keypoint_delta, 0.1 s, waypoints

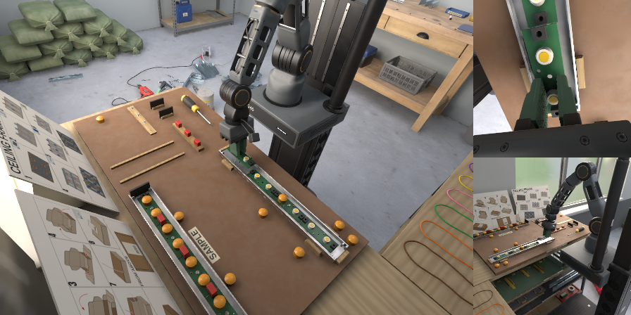R 59 608 645, 13 98 -16, -77 0 -63, 16. Base. Camera 680, 6 71 70, 100 -9 0

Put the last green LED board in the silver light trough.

R498508499490500490514500510 B500500500
